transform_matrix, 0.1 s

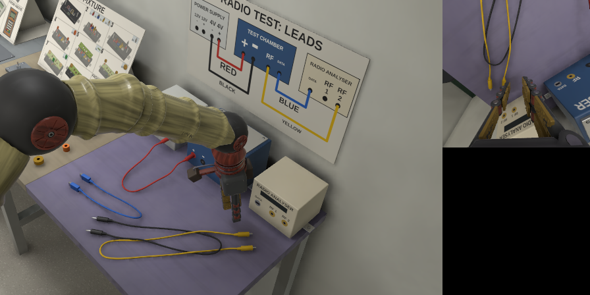R 695 -25 69, 21 0 -98, 49 86 11, 29. Camera 100 -492 918, 56 50 -66, 72 -69 9
matrix: -0.844 0.493 0.213 0.695 0.504 0.864 -0.001 -0.025 -0.185 0.106 -0.977 0.069; gripper: 0.029

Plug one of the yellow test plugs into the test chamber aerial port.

matrix: -0.830 0.552 0.081 0.690 0.554 0.833 -0.003 -0.049 -0.070 0.042 -0.997 0.063
